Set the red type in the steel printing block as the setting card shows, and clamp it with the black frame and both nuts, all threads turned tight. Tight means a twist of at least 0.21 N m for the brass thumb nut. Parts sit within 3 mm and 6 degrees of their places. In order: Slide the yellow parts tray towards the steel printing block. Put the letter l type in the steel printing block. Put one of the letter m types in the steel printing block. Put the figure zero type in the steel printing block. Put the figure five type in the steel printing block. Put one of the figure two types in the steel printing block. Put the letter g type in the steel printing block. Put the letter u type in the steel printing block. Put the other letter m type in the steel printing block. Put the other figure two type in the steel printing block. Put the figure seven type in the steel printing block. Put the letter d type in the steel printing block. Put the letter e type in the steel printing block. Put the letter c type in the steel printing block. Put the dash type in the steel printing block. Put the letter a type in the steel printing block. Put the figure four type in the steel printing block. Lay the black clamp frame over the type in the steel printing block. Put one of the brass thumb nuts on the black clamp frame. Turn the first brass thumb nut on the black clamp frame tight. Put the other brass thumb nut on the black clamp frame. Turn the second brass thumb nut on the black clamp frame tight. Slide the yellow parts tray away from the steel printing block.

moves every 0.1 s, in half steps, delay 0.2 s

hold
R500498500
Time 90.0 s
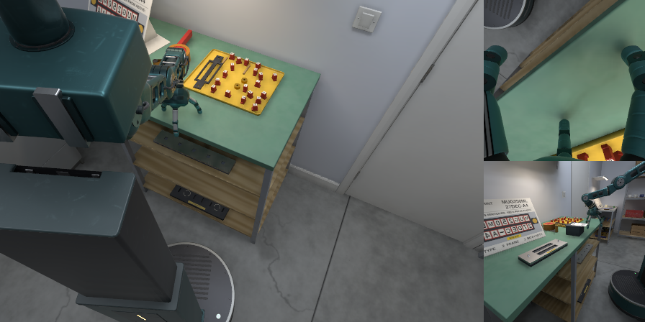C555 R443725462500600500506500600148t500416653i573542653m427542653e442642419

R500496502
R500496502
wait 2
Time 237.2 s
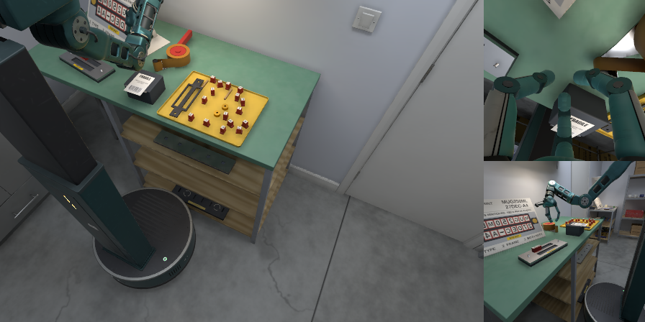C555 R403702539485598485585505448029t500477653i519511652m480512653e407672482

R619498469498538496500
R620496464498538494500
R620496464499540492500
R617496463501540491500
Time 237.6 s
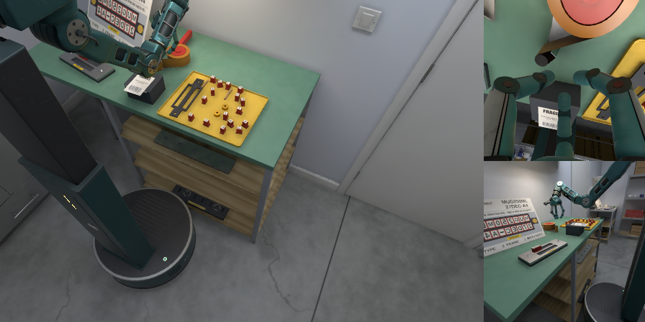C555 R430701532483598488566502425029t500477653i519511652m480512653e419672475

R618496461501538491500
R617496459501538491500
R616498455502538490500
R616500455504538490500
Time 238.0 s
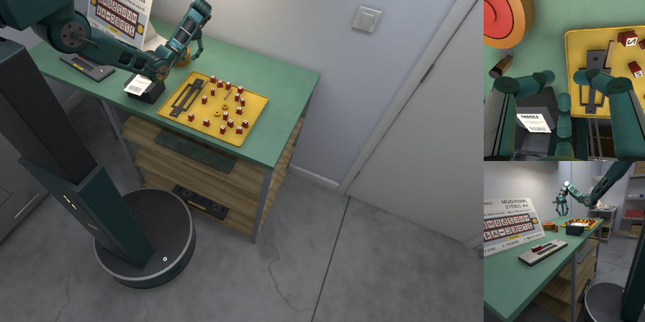C555 R456700524486599493541499409029t500477653i519511652m480512653e430671469

R615502453502538488500
R614504451501540487500
R612508452503540486500
R608516452502540488500
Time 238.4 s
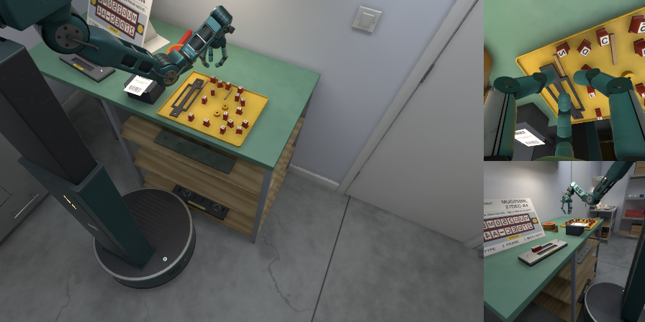C555 R482701514492600498512499401029t500477653i519511652m480512653e439668462

R599526456502540488500
R570538470501530491500
R535544485498516496500
R511530495498506496500
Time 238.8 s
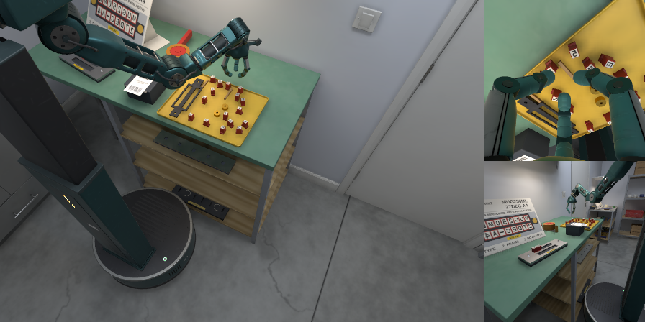C555 R502705505499600500485500401029t500477653i519511652m480512653e444666457

hold
hold
hold
R501520502501502502500
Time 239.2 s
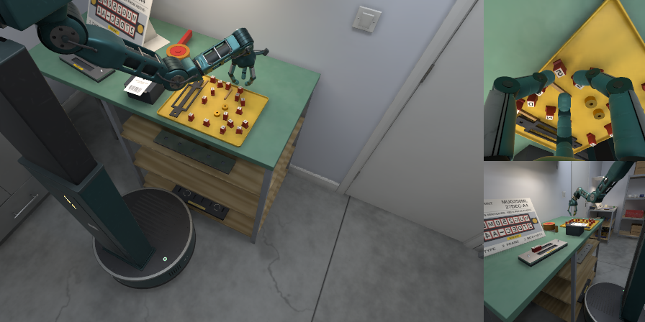C555 R505710504500600500481500402029t500477653i519511652m480512653e444667457

R499540503
R499544503500502500500
R499536503
R498530501
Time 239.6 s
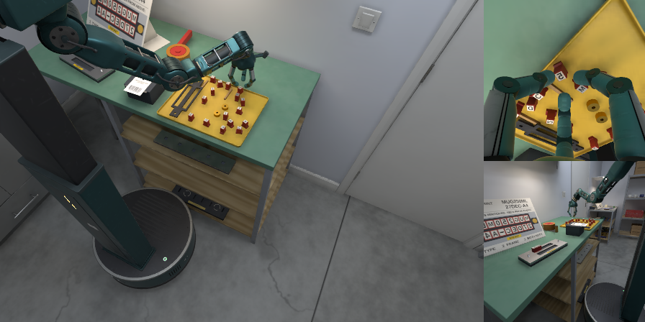C555 R505716504499600500480500402029t500477653i519511652m480512653e443668456

R500524500
R500514500
R500504500
hold
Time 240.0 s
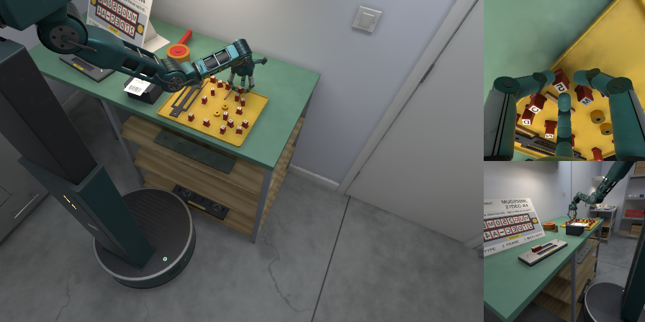C555 R505722504500600500479500402029t500477653i519511652m480512653e443668456

hold
Rt500503500i498499500m503498500
Rt500509500i493496500m505497500
Rt500505500i492495500m505497500
Rt500506500i496498500m505497500
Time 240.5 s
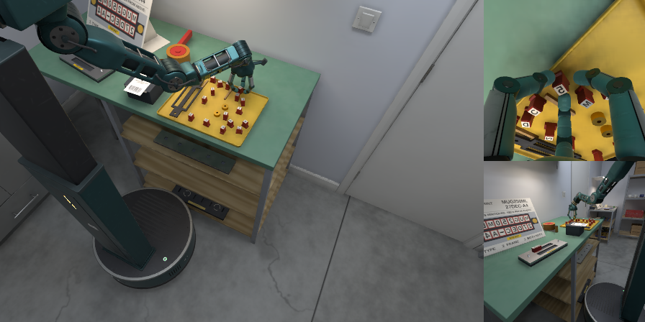C555 R505722504500600500479500402026t500479653i518511652m481511653e443668456

Rt500502499m503498499
Rt500505498i497498498m507496497
R500498500t500505497m507496496
R500484500
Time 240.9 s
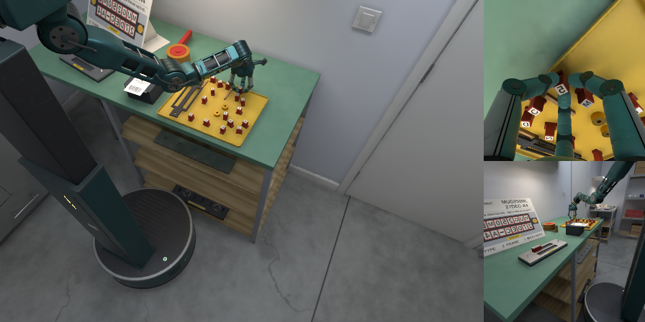C555 R505722504500600500479500402017t500483653i512507652m484509654e443668456

R500468500499498498500
R496452502497490493500
R492444506493476483500
R478456509486452467500
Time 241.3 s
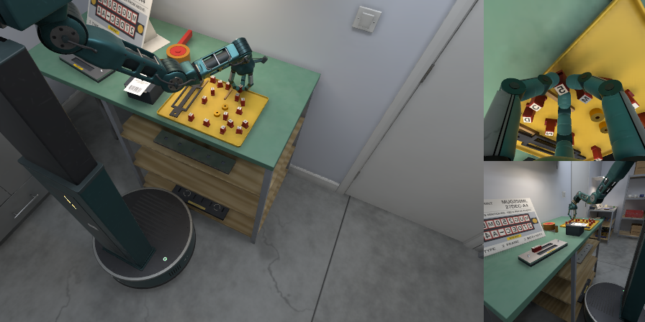C555 R504716504502600499483500402015t500483653i510506651m484509653e442668457

R465474515479432455500
R452484520475424452500
R444486522476422454500
R436488523475420456500
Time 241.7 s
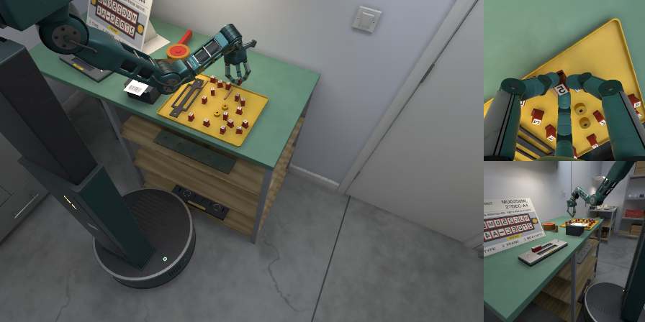C555 R500709507530595494520488403015t500483653i510506651m484509653e432675458

R428488526476420458500
R420490527476420460500
R414492528476418460500
R408494528479416461500
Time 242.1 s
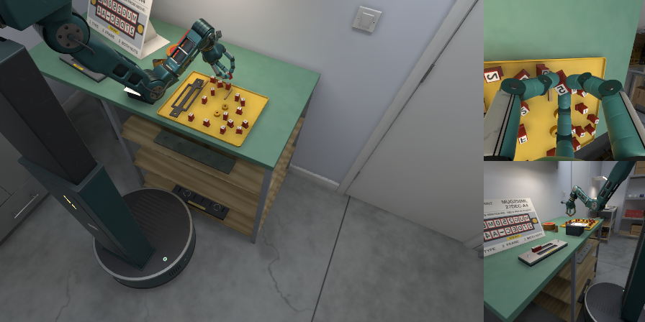C555 R486705512561579507562458434015t500483653i510506651m484509653e417684456

R404494530480416463500
R400494530480416463500
R396496531481414465500
R391496531483414464500
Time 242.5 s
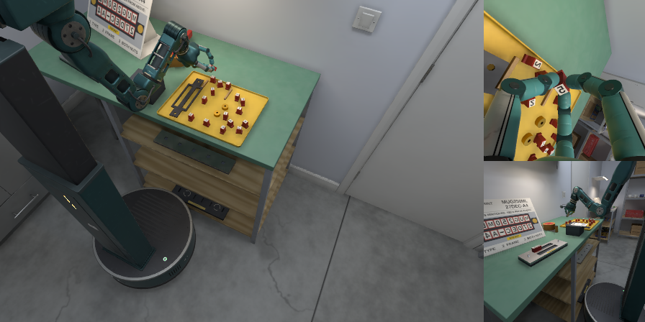C555 R462703520567561543569428495015t500483653i510506651m484509653e403690449

R390494532483414464500
R387496531485414465500
R386496529486412467500
R386496529488412466500
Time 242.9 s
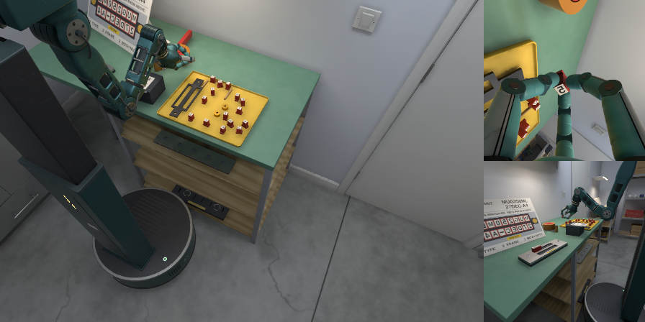C555 R440702527548553570540416537015t500483653i510506651m484509653e395692442

R384494530490412465500
R384496528489412463500
R385496525491412463500
R386496524493412464500
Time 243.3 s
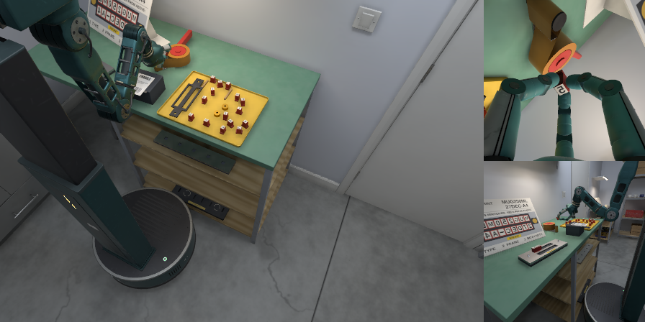C555 R413701534509553584485417554015t500483653i510506651m484509653e392693442

R388496524495412463500
R390498523495414463500
R391496520497414462500
R395498519498414460500
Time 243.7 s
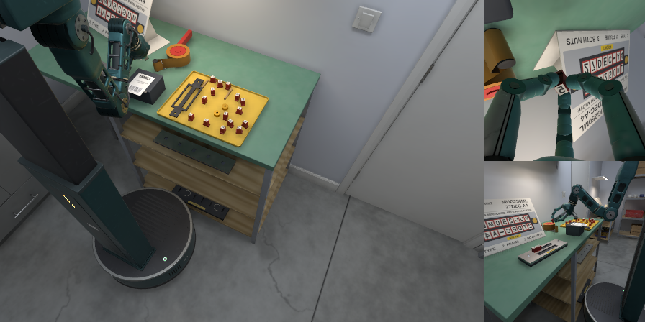C555 R384700539467562571429434524015t500483653i510506651m484509653e389691448

R397500518499414457500
R400500516499414457500
R406500514499416457500
R413502511501416456500m505496497
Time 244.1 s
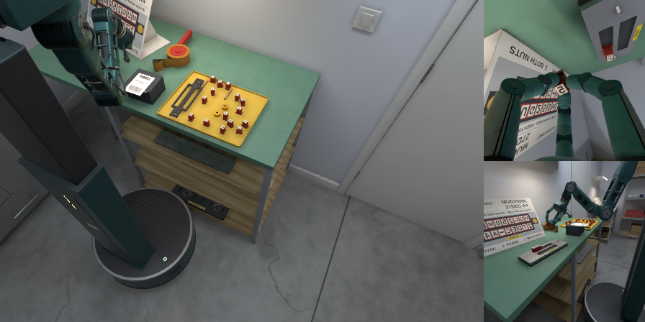C555 R363701542452574546412458477015t500483653i510506651m484509653e383688460

R420506510500418454500
R426508510499420452500
R431510507500420450500m505495497
R443514505500422448500
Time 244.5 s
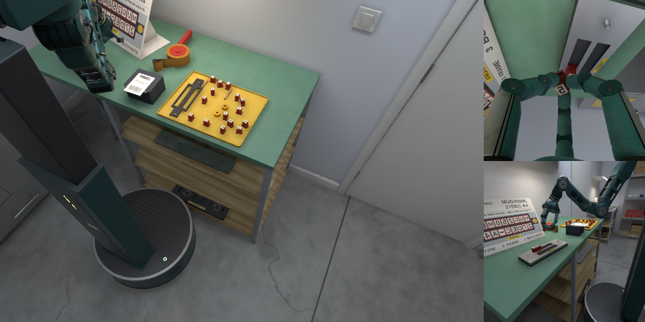C555 R345702544461591516434485426015t500483652i510506651m484509653e373681470

R456518504497428451500m505495497
R472526501498446464500m505495497
R487530501500468478500m505495497
R497520499501486491500m505495498
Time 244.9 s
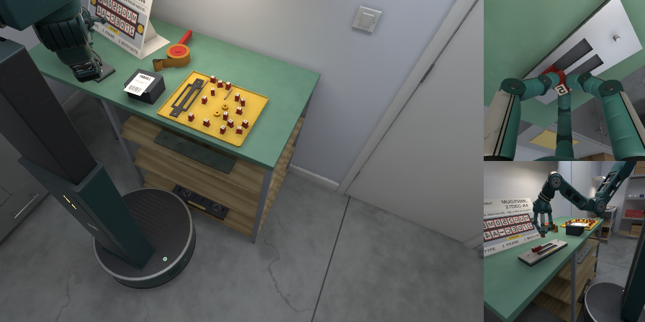C555 R333707545496600500485500401015t500483652i510506651m484509653e363676474

Rm505495498
Rm505495497
R500500500m506495497
R498502501m506495497
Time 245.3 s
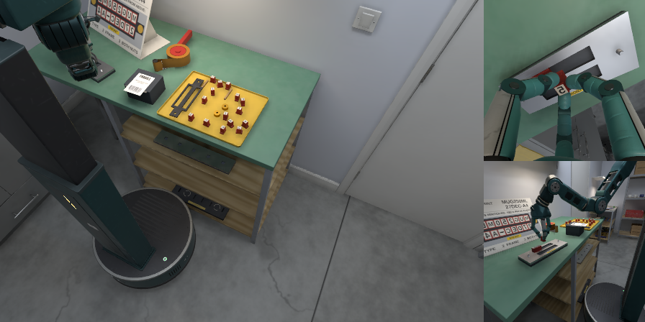C555 R333709545500600500492500400015t500483652i510506651m484509653e362676473

R491510508498498501500m505495497
R482518514496494502500m505495497
R487524510m505495497
R495528504m505495497
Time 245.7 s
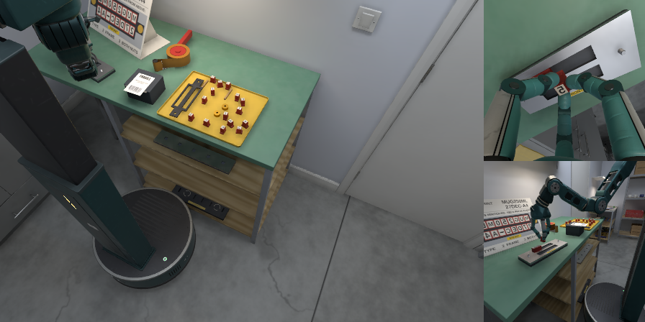C555 R332711546499600499493499400015t500483652i510506651m484509653e361675475

R500530500m505495497
R501526497m505495498
R501520497m505495498
R500514500m505495497
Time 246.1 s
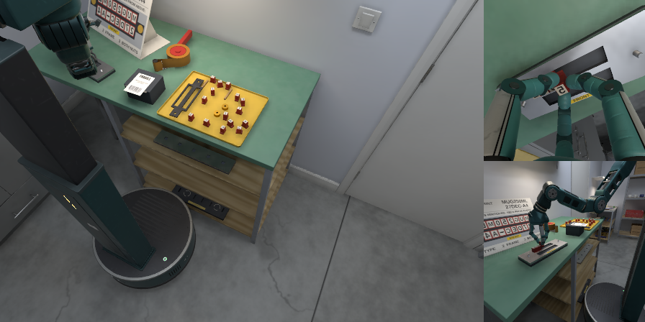C555 R330718547499600498494498400015t500483652i510506651m484509653e362675474

R499510503m506495497
R497506503m506495497
Rm505495497
Rm505495497
